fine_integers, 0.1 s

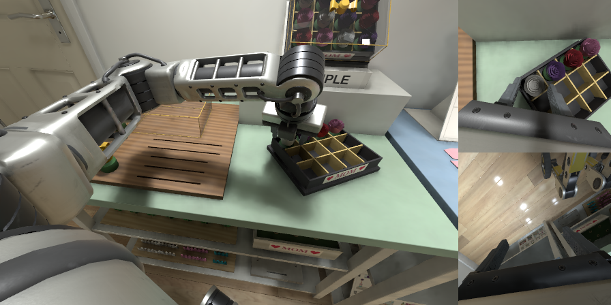R 221 -360 93, 0 0 -100, 0 100 0, 110. L 498 115 66, 50 6 -87, 12 -99 0, 54. Base. Head 32 42. Camera 111 44 345, 62 39 -68, 53 -85 0
22058,-35987,9326,5,-31409,-4,11000,49767,11458,6564,-30001,-1744,-8042,5423,0,0,0,5611,7414

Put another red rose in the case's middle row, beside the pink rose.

22053,-35995,9327,6,-31411,-5,11000,49608,11712,8965,-30000,-1739,-8024,5423,1,3,0,5609,7414
